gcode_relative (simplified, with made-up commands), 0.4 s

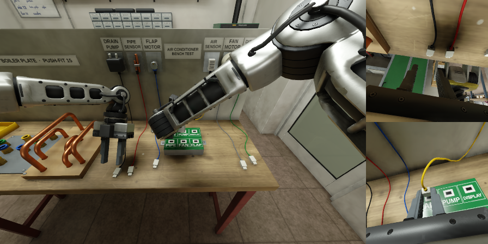R 523 31 957, 76 -2 -65, -3 -100 0, 17. L 368 217 948, -64 10 -77, -15 -99 0, 40. Base. Head -2 38. Camera 126 -3 1286, 79 -3 -62, -4 -100 0

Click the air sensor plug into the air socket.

T1 G91 G1 X-0.2 Y0.1 Z-5.6 A-0.1 B-0.2 C0.4 S0.0
